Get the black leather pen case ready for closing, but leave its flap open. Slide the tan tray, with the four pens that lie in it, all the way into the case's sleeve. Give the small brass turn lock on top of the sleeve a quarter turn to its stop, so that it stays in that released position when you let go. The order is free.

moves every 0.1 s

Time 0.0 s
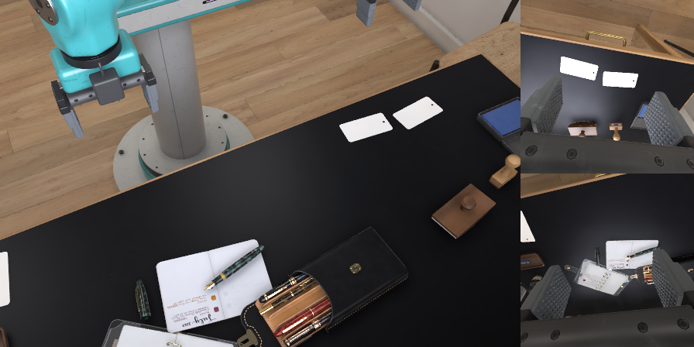C554 R448626367500600500590500543094 L558644446500600500590500544094

R500500500500500500460
R502502498499500500460
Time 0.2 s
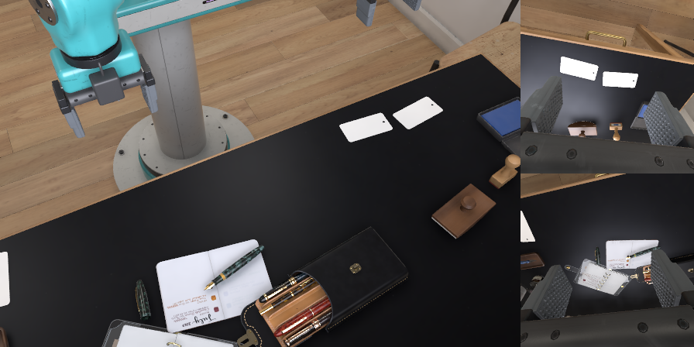C554 R448626367500600499590500543087 L558644446500600500590500544094

R504506495499500499460
R509512489497499498460
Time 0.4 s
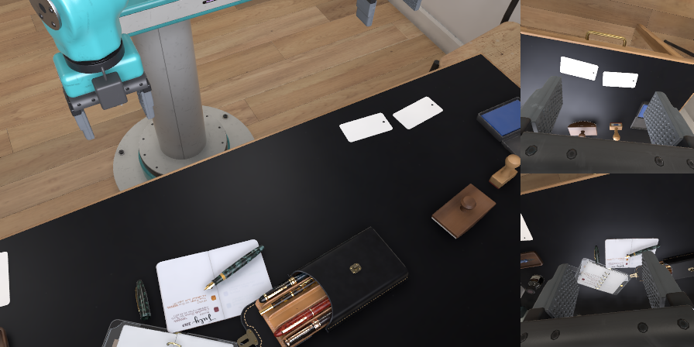C554 R449627366500600499590500543074 L558644446500600500590500544094

R514519483495499497460
R519526476493499496460
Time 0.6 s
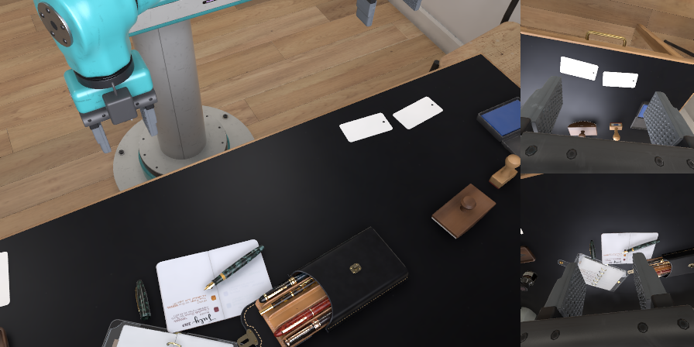C554 R453633361503600494590500544051 L558644446500600500590500544094

R523531471491498495460
R526534468490498495460
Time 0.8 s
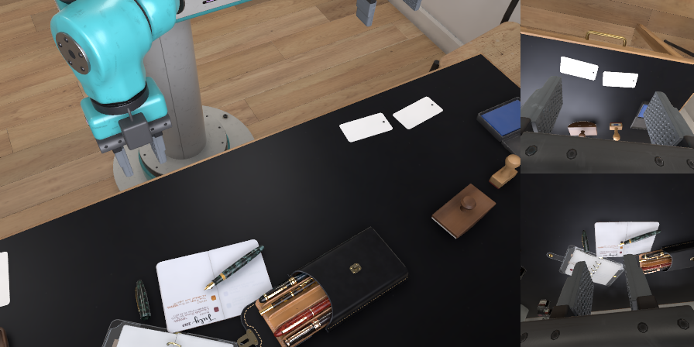C554 R458640355507599487589500546033 L558644446500600500590500544094

R526534468490498495463
R526534469490498494500
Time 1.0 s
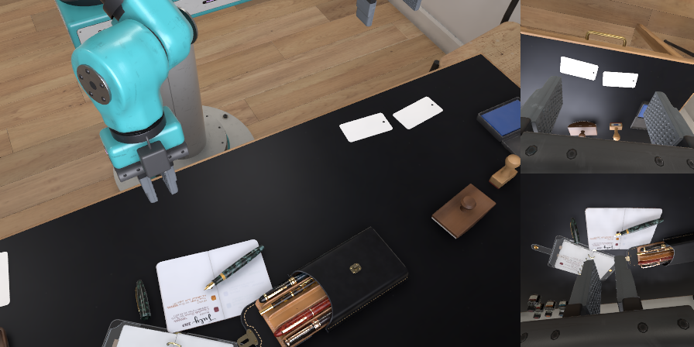C554 R464647348511598481588500547015 L558644446500600500590500544094

R526534468490498494500
R526534467490498494500
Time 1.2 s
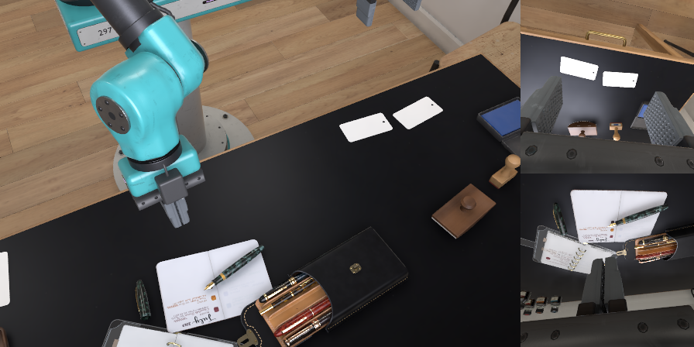C554 R469655340515595474587500549000 L558644446500600500590500544094

R526533468490498494500
R526534468490498494500
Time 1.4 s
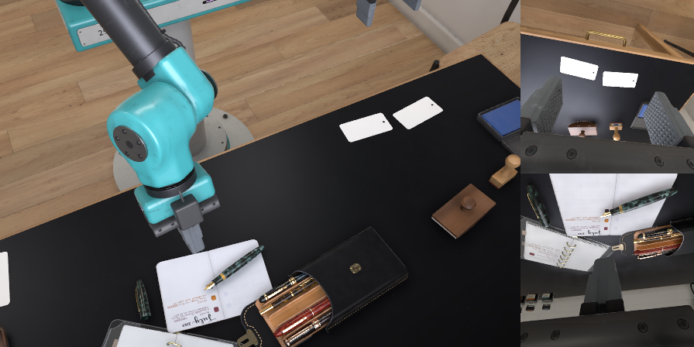C554 R475662333519593467587499550000 L558644446500600500590500544094

R526534468490498494500
R525532469490499495500
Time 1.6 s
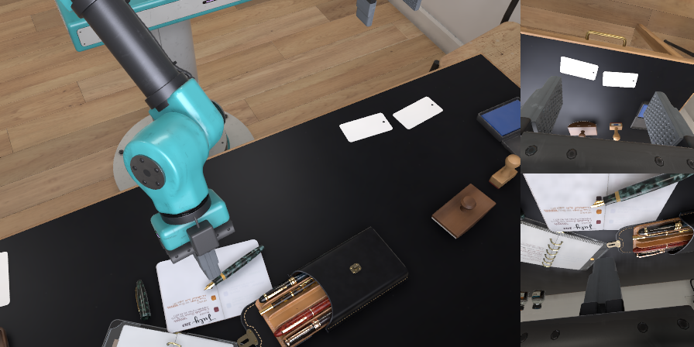C554 R479668328522590463586499551000 L558644446500600500590500544094

R524531470490499495500
R519524477493498495500
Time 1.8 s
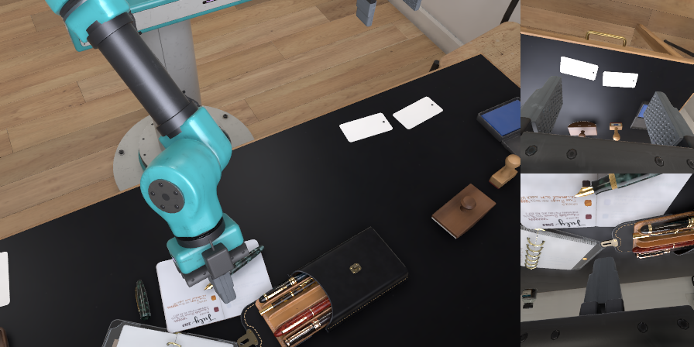C554 R485676321526586456586500552000 L558644446500600500590500544094

R511515485495499497500
R507508490497500498500
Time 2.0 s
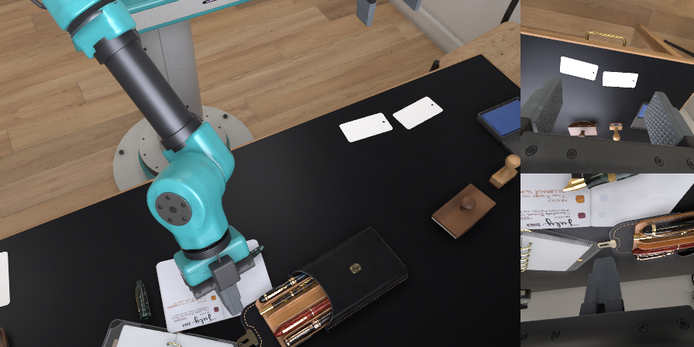C554 R487678318528584454585500552000 L558644446500600500590500544094

R505506493498500499500
R504503496498499499500
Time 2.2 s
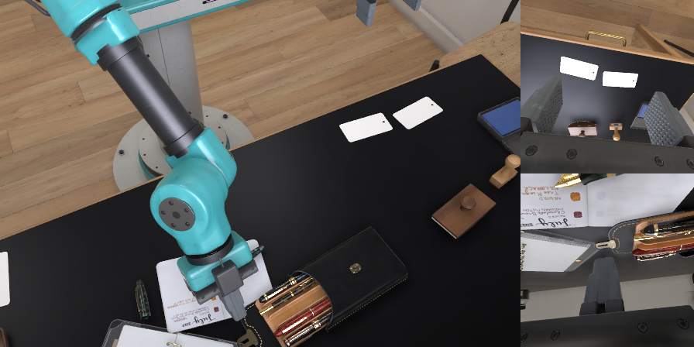C554 R488679317529583453585500552000 L558644446500600500590500544094

hold
hold
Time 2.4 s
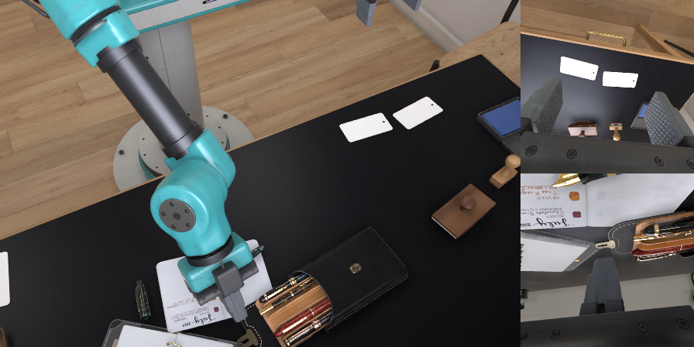C554 R489680317530583452585500553000 L558644446500600500590500544094

R501501499
R507505495
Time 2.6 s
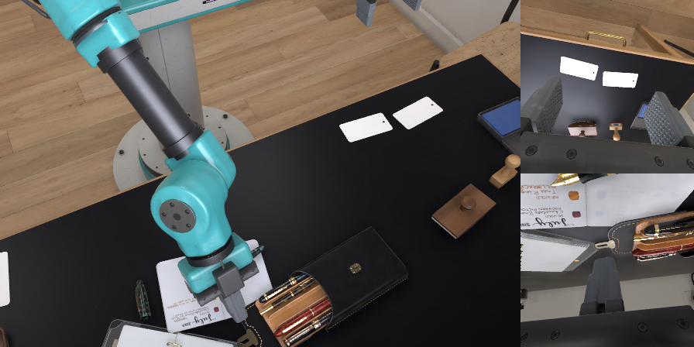C554 R489680316530583452585500553000 L558644446500600500590500544094

R514509492500501500500
R519513490
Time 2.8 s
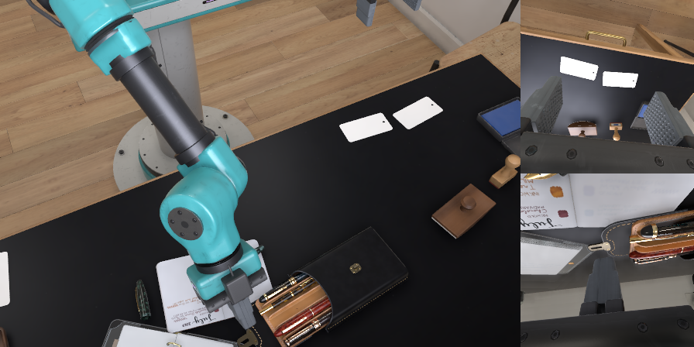C554 R493682314529583452585500552000 L558644446500600500590500544094

R519514490
R514514495
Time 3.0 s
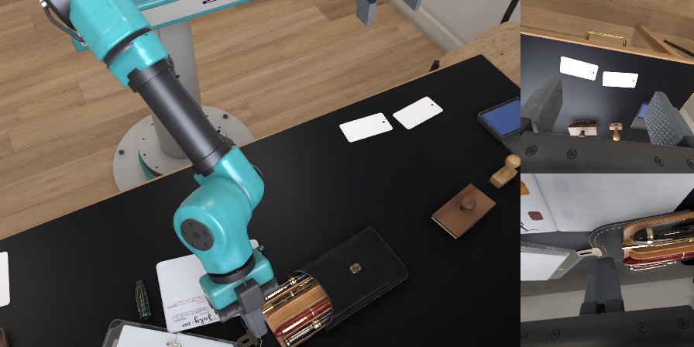C554 R497686312529583452585500552000 L558644446500600500590500544094

R509511499
R506506501
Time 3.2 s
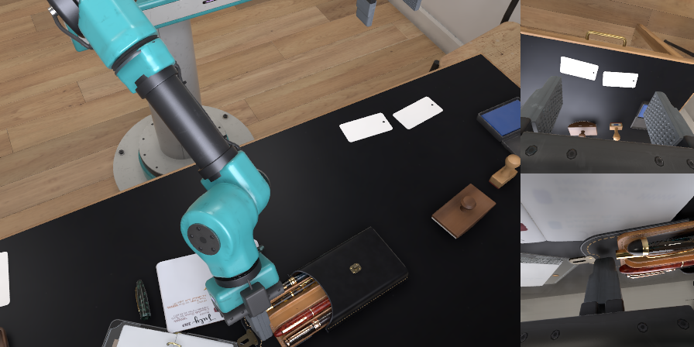C554 R498688312529583452585500552000 L558644446500600500590500544094

R505501502
R506500504
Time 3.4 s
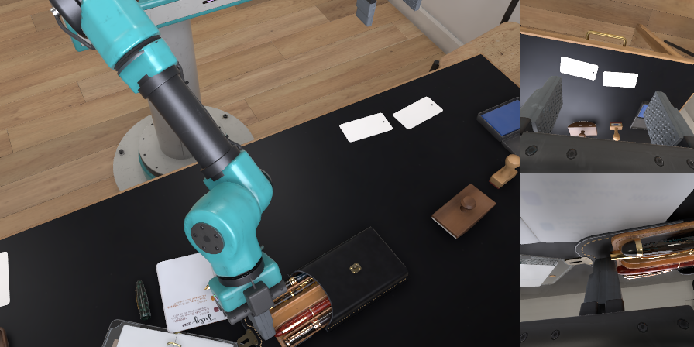C554 R499688313529583452585500552000 L558644446500600500590500544094

R509500506
R514500509
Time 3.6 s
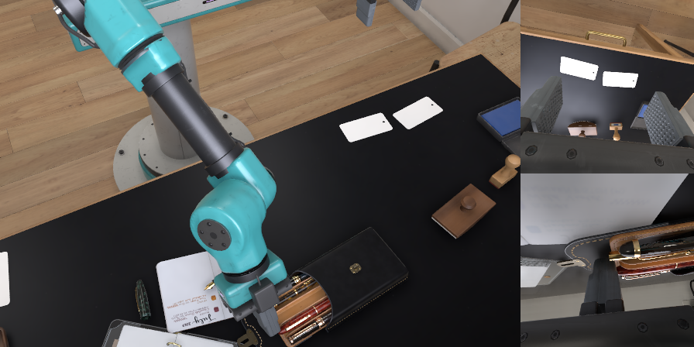C554 R502688314529583452585500552000 L558644446500600500590500544094

R517501511
R519501512
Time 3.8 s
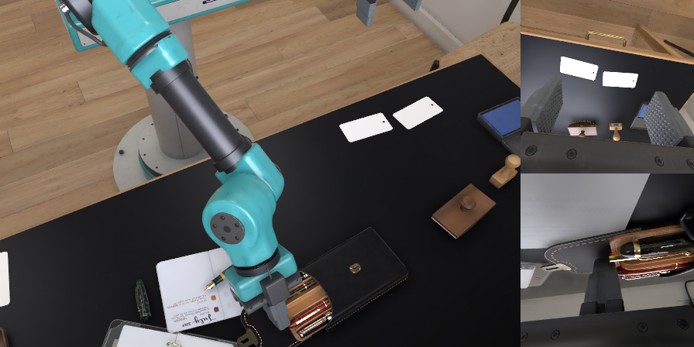C554 R506688317529583452585500552000 L558644446500600500590500544094

R520500512
R520500512
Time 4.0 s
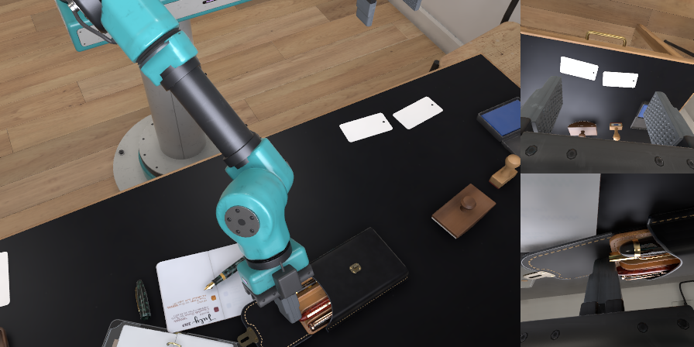C554 R510688320529583452585500552000 L558644446500600500590500544094

R518500511
R517500510
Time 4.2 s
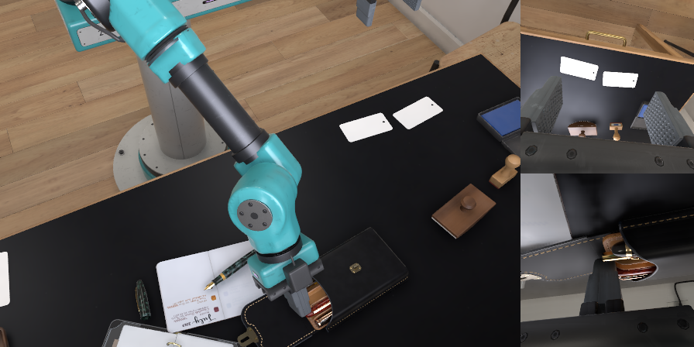C554 R514688322529583452585500552000 L558644446500600500590500544094

R515500509
R511500507
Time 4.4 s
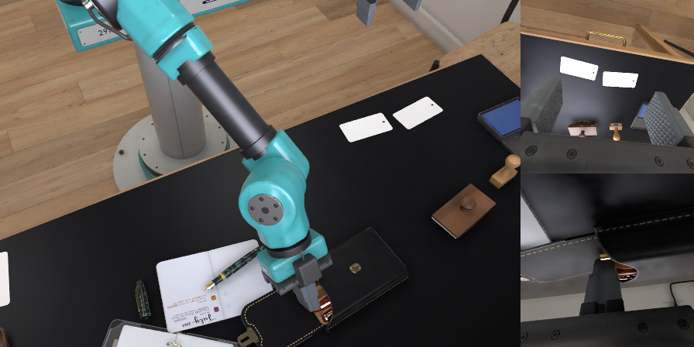C554 R517688323529583452585500552000 L558644446500600500590500544094

R508500505
R505500503
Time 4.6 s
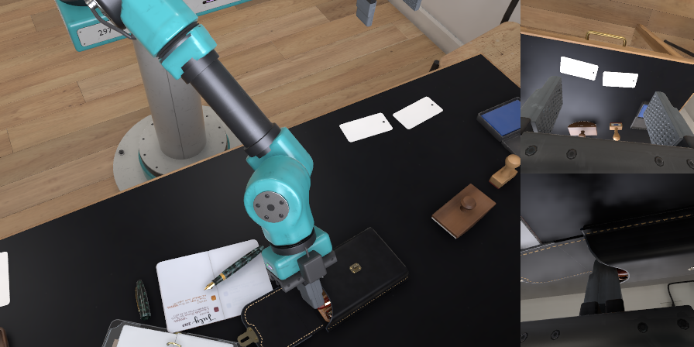C554 R519688325529583452585500552000 L558644446500600500590500544094

hold
hold
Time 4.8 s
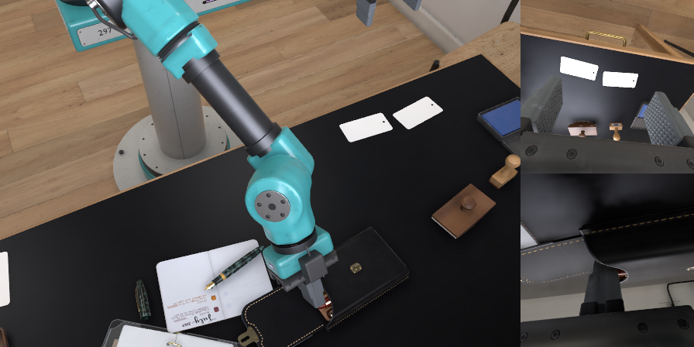C554 R519688325529583452585500552000 L558644446500600500590500544094

hold
R497489498
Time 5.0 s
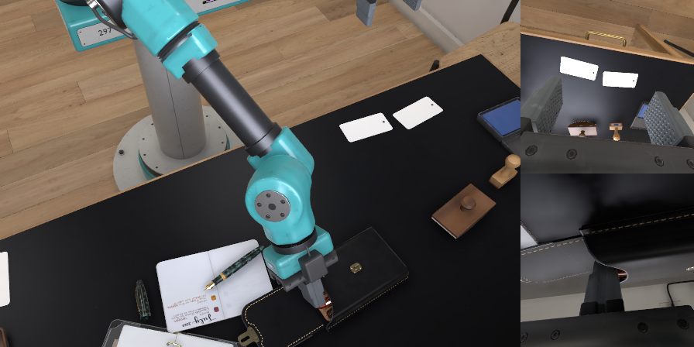C554 R519688325529583452585500552000 L558644446500600500590500544094

R493476496500500500540 L500500499500500500460
R488467497501500500540 L499501494499501500460
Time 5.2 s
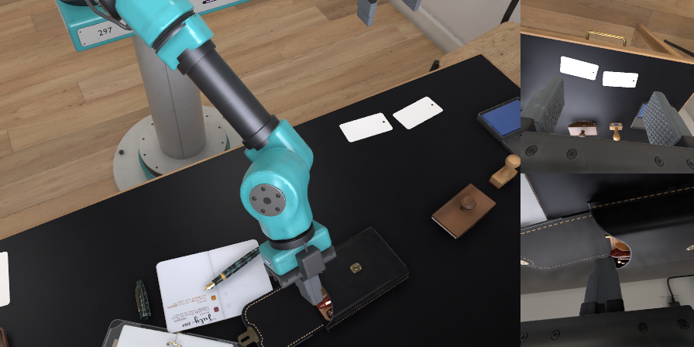C554 R517683324529583452585500552000 L558644446500600500590500544090

R481465501501500501540 L498503488498503500460
R469473506502501502540 L496505481497505500460
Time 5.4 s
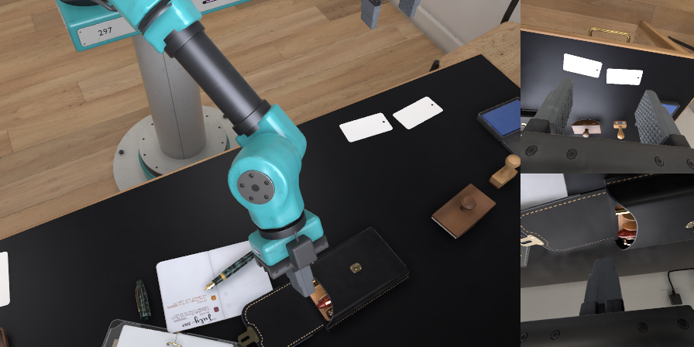C554 R512673324529583453585500552000 L558645442500600498591501541068

R457484510503501502540 L495507473495507500460
R452490511504501502540 L493510461493510500460
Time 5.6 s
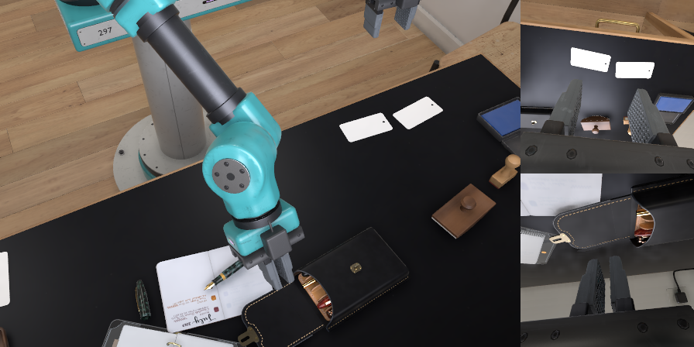C554 R502671327527585455586500551015 L556647435500600494594503535050

R451490512504501502540 L491513451491513500464
R452491512504500502540 L490514446490513500500
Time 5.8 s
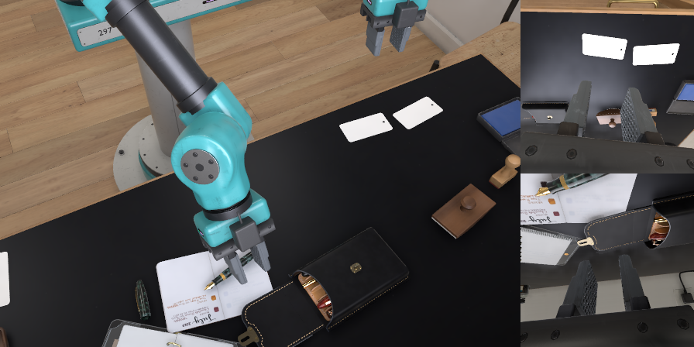C554 R491669329525587457586500551033 L554650424498599487597505526032

R451490512504500502540 L489514445490513500500
R450490512504501502540 L489514445490514500500
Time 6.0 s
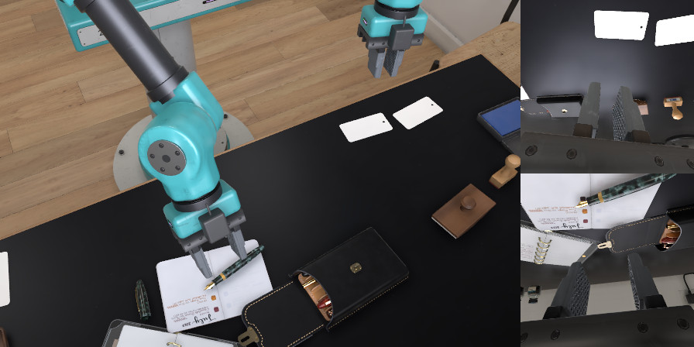C554 R481666332524588459586500551051 L552653412497598480599506515018

R451490512504501502540 L490514445490514500500
R452491512504500502539 L490513445490514500500
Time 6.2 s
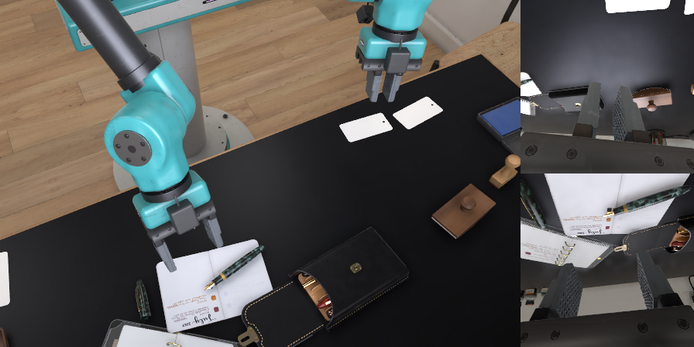C554 R470664335523589461587500550069 L550656400494596474600507504018

R453491511504501502500 L489514444490514500500
R464493509503501501500 L489513446490513500500
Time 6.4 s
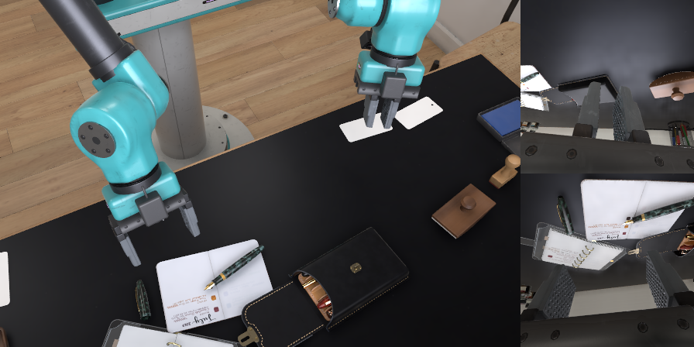C554 R460662337521591463587500549087 L547659388491594468600507493018

R475495506502500501500 L490513446490513501500
R484497504502500501500 L489513445490514501500
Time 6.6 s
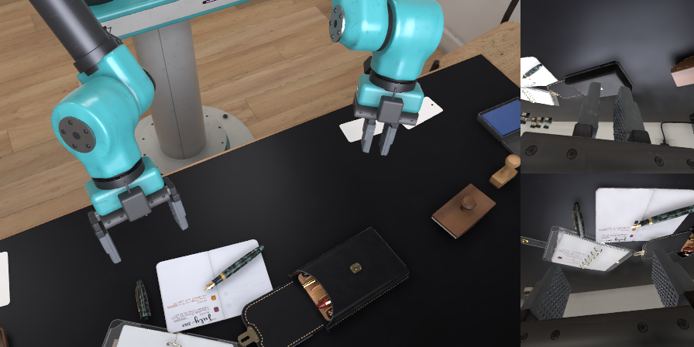C554 R456661338521591464587499550094 L545662376487592462598507483018

R489499502 L489514445490514500500
L489513446490514500500
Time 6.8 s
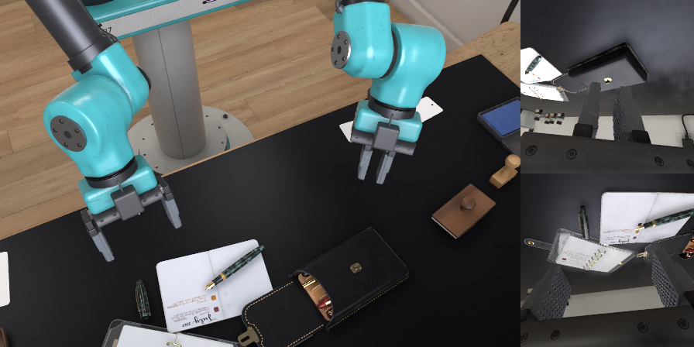C554 R454661339521591465587499549094 L543665364483589458596505472018

L489513447490513500500
R500499500 L491512454491512500500
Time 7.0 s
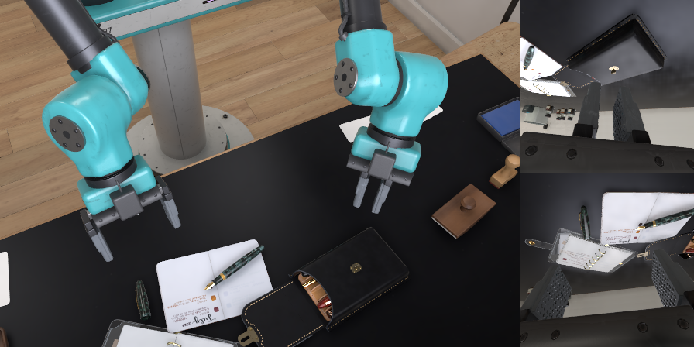C554 R454661339521591465587499550094 L540668353479586454593503462018

L493509462492510501500
R500500500 L495506474495506501500
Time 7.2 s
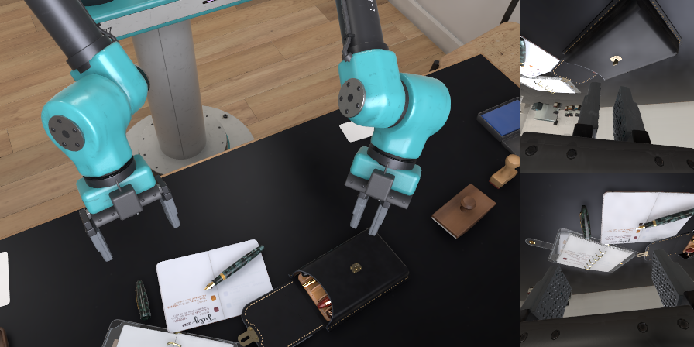C554 R454661339521591465587499550094 L539670345475583451590502456018

L497503486497503500500
L499502491498502500500
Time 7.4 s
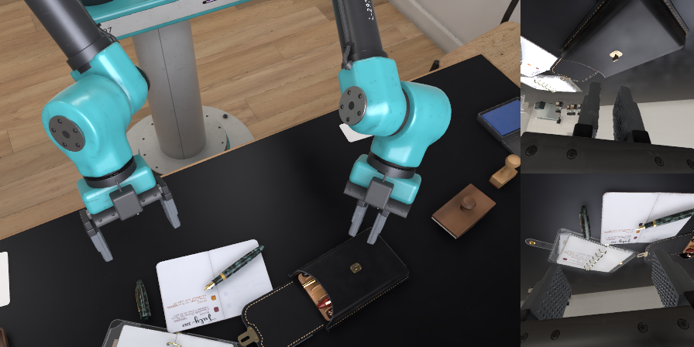C554 R454661339521591465587499550094 L538670343474583450589501454018

L499502492498502500500
L499501495
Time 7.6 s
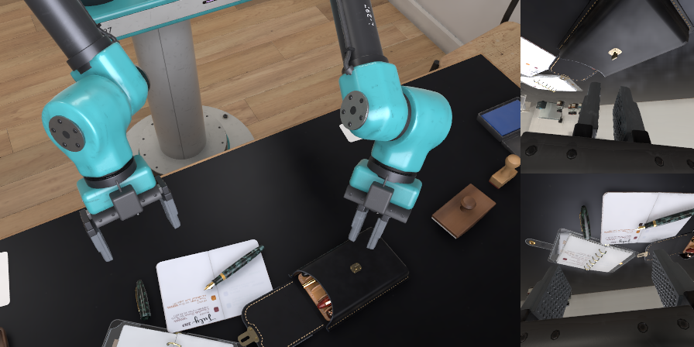C554 R454661339521591465587499550094 L538671342473582450588500453018

hold
hold
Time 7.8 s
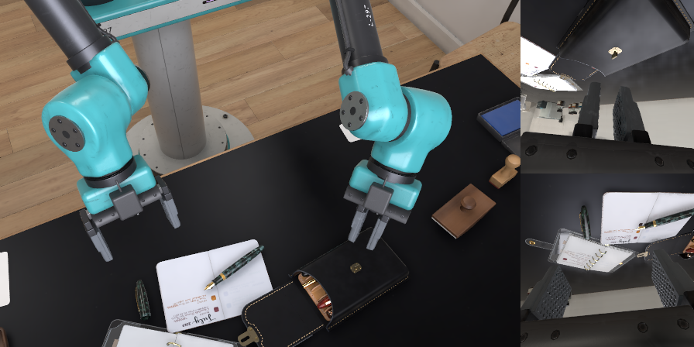C554 R454661339521591465587499550094 L538671341473582449588500453018

L499510495499500501500
L498520491498500501500
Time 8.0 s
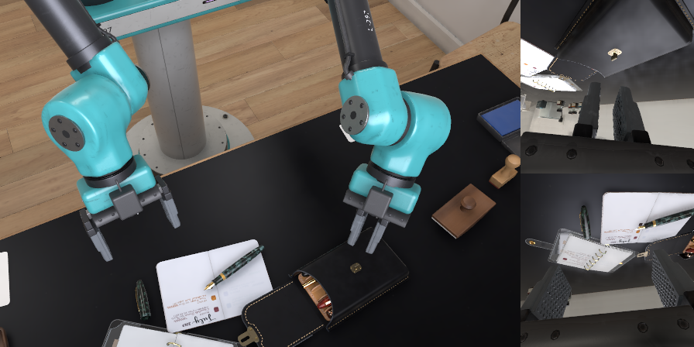C554 R454661339521591465587499550094 L538674340472581449588500453018

L498526489498501501500
L498524488498501501500
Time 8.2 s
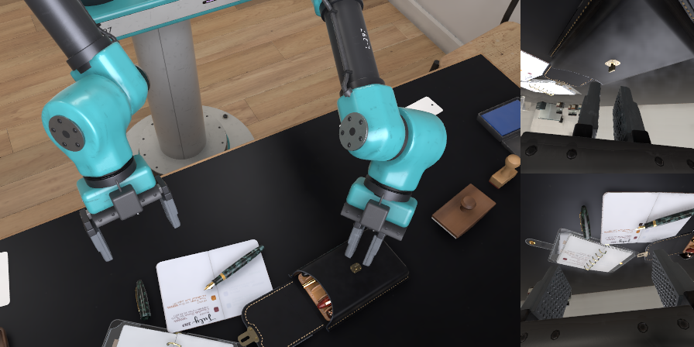C554 R454661339521591465587499549094 L537679338471580448588500452018

L497522491
L497516494
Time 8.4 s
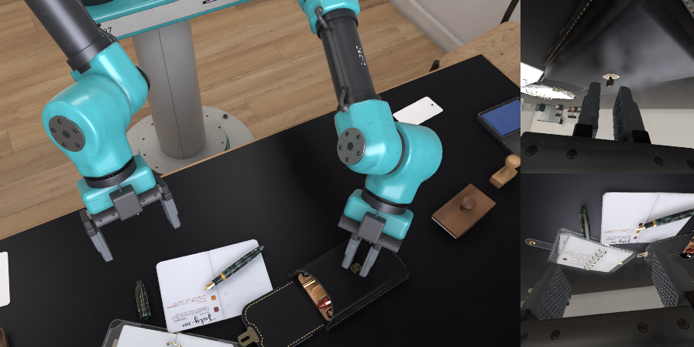C554 R454661339521591465587499550094 L536683336471580448588500452018

L499508497
hold
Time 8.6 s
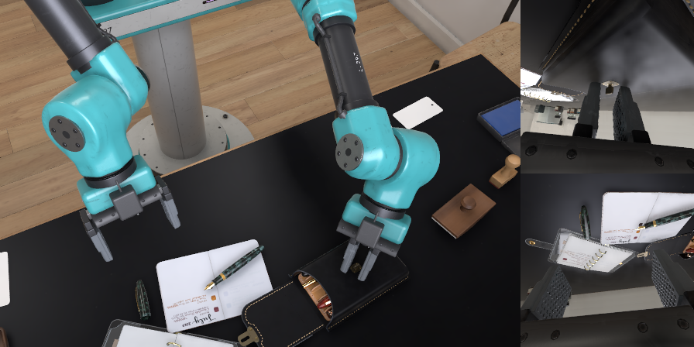C554 R454661339521591465587499550094 L536685335471580447588500452018

hold
L500501500500500500495
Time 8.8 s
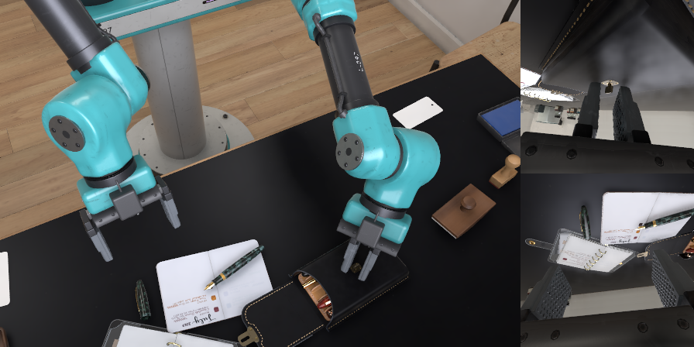C554 R454661339521591465587499550094 L536685335471580447588500452018

hold
L500500500
